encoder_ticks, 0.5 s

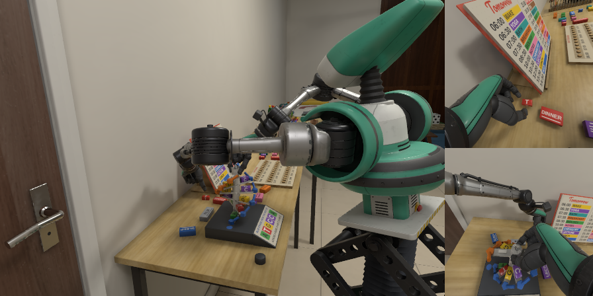R joints 122 4 -102 109 -117 57 -62, 389 225 207, -8 44 -89, 98 19 1, 10, tips 16 29 124, 16 64 125, 7 45 62, -10 42 56, -22 42 51. L joints 101 49 -110 76 122 -35 -7, 628 191 70, -14 -33 -93, -92 40 0, 17, tips 15 -25 124, 15 -69 126, 7 -43 74, -10 -40 66, -21 -39 59. Torso joints 212. Base. Camera -270 852 519, 73 -63 -25, -66 -75 -4
3435,2094,891,3285,715,2691,1346,10,16,29,124,16,64,125,7,45,62,-10,42,56,-22,42,51,3200,2601,795,2912,3440,1646,1969,17,15,-25,124,15,-69,126,7,-43,74,-10,-40,66,-21,-39,59,212,0,0,2048

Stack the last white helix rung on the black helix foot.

3430,2091,885,3285,705,2689,1353,0,17,40,122,17,54,122,7,45,62,-10,43,56,-21,42,51,3196,2594,792,2908,3437,1654,1977,17,16,-25,124,15,-69,126,7,-43,74,-10,-40,66,-21,-39,59,212,0,0,2048
